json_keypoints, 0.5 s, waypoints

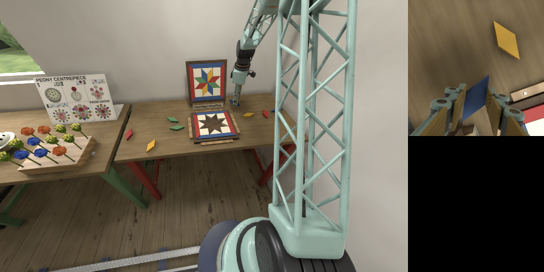R 881 -151 84, 8 -5 -100, -86 49 -9, 37. Base. Camera 58 199 653, 66 -9 -75, -13 -99 0
{"arm": {"points": [871.5, -144.4, 203.6, 905.4, -165.0, 86.8, 855.9, -136.8, 81.5]}, "base": [0.0, 0.0, 0.000]}

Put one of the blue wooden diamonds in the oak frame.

{"arm": {"points": [764.4, 35.7, 200.9, 784.7, 16.1, 83.8, 769.7, 29.5, 80.8]}, "base": [0.0, 0.2, 0.000]}
